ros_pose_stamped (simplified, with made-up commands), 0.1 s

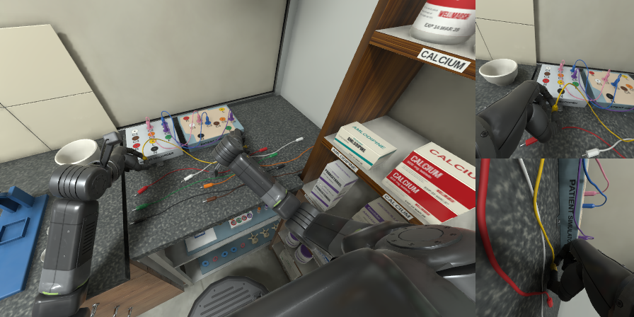R 548 -255 4, 12 -74 -67, 98 18 -2, 3, tips 17 33 106, 18 58 107, 6 44 67, -10 41 60, -22 40 55. L 531 96 89, 26 -62 -74, -92 -39 0, 2, tips 16 -34 106, 18 -58 108, 6 -45 64, -10 -43 56, -22 -42 51. Base. Camera 71 -29 531, 61 -25 -75, -37 -93 1
right_pose: {position: {x: 0.5484, y: -0.2550, z: 0.0044}, orientation: {x: 0.581, y: 0.704, z: -0.269, w: 0.308}}
right_gripper: {position: 0.0026}
right_thumb: {thumb_x: 0.0171, thumb_y: 0.0331, thumb_z: 0.1056}
right_index: {index_x: 0.0185, index_y: 0.0575, index_z: 0.1071}
right_middle: {middle_x: 0.0064, middle_y: 0.0439, middle_z: 0.0672}
right_ring: {ring_x: -0.0100, ring_y: 0.0413, ring_z: 0.0600}
right_little: {little_x: -0.0215, little_y: 0.0404, little_z: 0.0547}
left_pose: {position: {x: 0.5313, y: 0.0963, z: 0.0891}, orientation: {x: 0.777, y: -0.517, z: 0.299, w: 0.198}}
left_gripper: {position: 0.0023}
left_thumb: {thumb_x: 0.0165, thumb_y: -0.0339, thumb_z: 0.1062}
left_index: {index_x: 0.0183, index_y: -0.0577, index_z: 0.1082}
left_middle: {middle_x: 0.0060, middle_y: -0.0447, middle_z: 0.0638}
left_ring: {ring_x: -0.0104, ring_y: -0.0425, ring_z: 0.0564}
left_little: {little_x: -0.0217, little_y: -0.0415, little_z: 0.0514}
base: {forward: 0.0000, left: 0.0000, turn_left: 0.000}

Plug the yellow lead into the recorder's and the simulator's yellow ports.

right_pose: {position: {x: 0.5503, y: -0.2551, z: 0.0041}, orientation: {x: 0.591, y: 0.697, z: -0.269, w: 0.304}}
right_gripper: {position: 0.0028}
right_thumb: {thumb_x: 0.0177, thumb_y: 0.0326, thumb_z: 0.1056}
right_index: {index_x: 0.0186, index_y: 0.0570, index_z: 0.1073}
right_middle: {middle_x: 0.0064, middle_y: 0.0439, middle_z: 0.0702}
right_ring: {ring_x: -0.0101, ring_y: 0.0412, ring_z: 0.0621}
right_little: {little_x: -0.0215, little_y: 0.0396, little_z: 0.0563}
left_pose: {position: {x: 0.5313, y: 0.0962, z: 0.0893}, orientation: {x: 0.777, y: -0.517, z: 0.299, w: 0.198}}
left_gripper: {position: 0.0000}
left_thumb: {thumb_x: 0.0167, thumb_y: -0.0367, thumb_z: 0.1043}
left_index: {index_x: 0.0186, index_y: -0.0545, index_z: 0.1067}
left_middle: {middle_x: 0.0060, middle_y: -0.0448, middle_z: 0.0640}
left_ring: {ring_x: -0.0106, ring_y: -0.0428, ring_z: 0.0561}
left_little: {little_x: -0.0210, little_y: -0.0407, little_z: 0.0512}
